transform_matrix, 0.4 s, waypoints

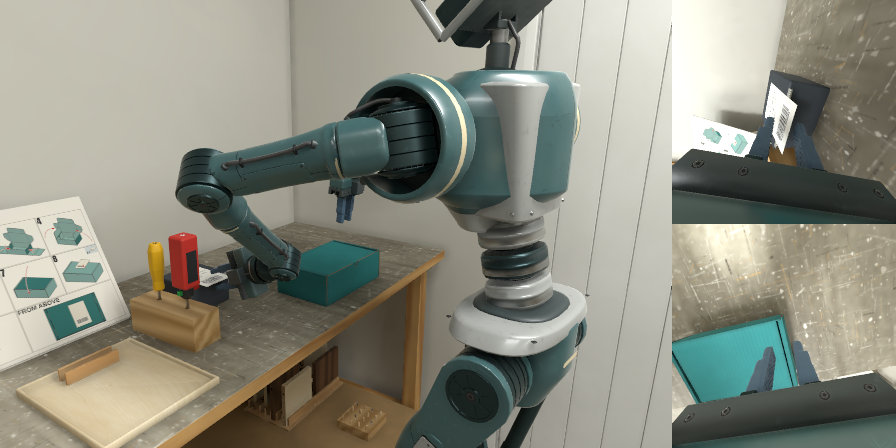R 547 -196 153, 10 2 -99, 14 -99 -1, 26. L 563 211 82, 91 18 -36, -36 -7 -93, 28. Base. Camera -367 804 507, 66 -70 -27, -73 -69 0
right matrix: 0.986 0.137 0.100 0.547 0.135 -0.991 0.024 -0.196 0.102 -0.010 -0.995 0.153; gripper: 0.026
left matrix: 0.189 -0.358 0.915 0.563 -0.982 -0.065 0.177 0.211 -0.003 -0.932 -0.363 0.082; gripper: 0.028
base: 0.000 0.000 0.000

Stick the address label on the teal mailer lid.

left matrix: 0.188 -0.358 0.915 0.568 -0.982 -0.066 0.176 0.212 -0.003 -0.931 -0.364 0.082; gripper: 0.000
